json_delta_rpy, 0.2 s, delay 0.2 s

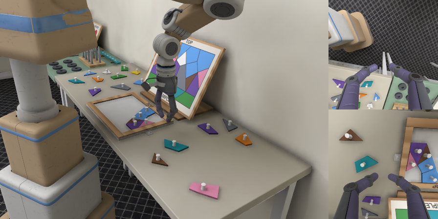R 198 -367 81, 0 0 -100, 50 87 0, 22, tips 0 -20 146, 0 19 146. L 270 410 171, 0 0 -100, 26 97 0, 25, tips 0 21 146, 0 -21 146. Base. Camera -551 -731 528, 80 39 -45, 45 -89 2

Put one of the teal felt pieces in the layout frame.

{"right": {"position": {"x": -13.0, "y": -17.3, "z": -8.0}}, "left": {"position": {"x": -0.2, "y": -0.3, "z": 0.2}}}
